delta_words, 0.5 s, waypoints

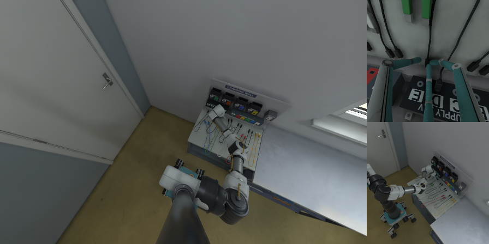R 404 1153 618, 35 89 29, -64 0 77, 15, tips 0 -26 199, 9 7 201, -1 5 197. Base. Camera 1933, 0 90 43, 100 0 0

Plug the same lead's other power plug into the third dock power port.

R right 2 down 2 near 8 tipnear 2 ccw 2 open 5t500500500i487487491m491509507 B500500500
